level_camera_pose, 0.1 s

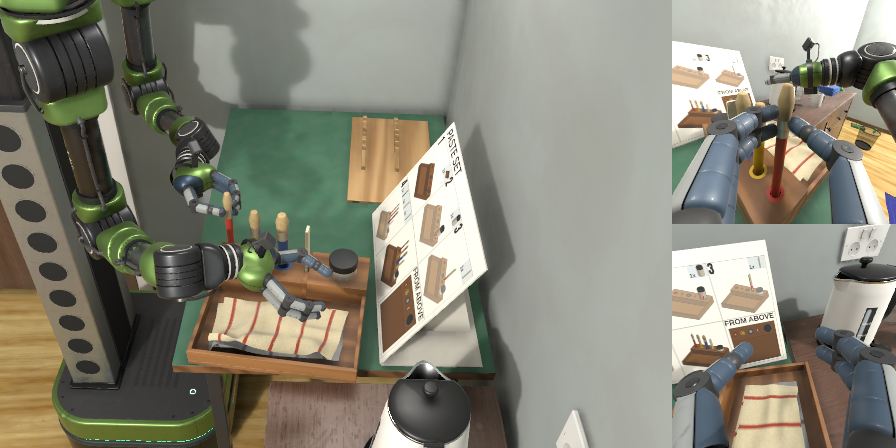R 0 830 748, 93 32 -17, -18 0 -98, 69, tips 0 -44 145, 12 42 147, -12 43 146. L -182 830 950, 63 -1 -77, -77 -2 -63, 9, tips 0 13 145, 12 -13 147, -12 -13 146. Base. Camera 1017, 2 67 74, 100 -3 0
R500708437593532483482500402069t500500500i500500500m500500500 L454707488563499423423498437009t500500500i500500500m500500500 B500500500

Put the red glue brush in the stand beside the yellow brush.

R500708437593532483482500402070t500499500 L455711487563499423423498437000t500482492i500519492m500517492
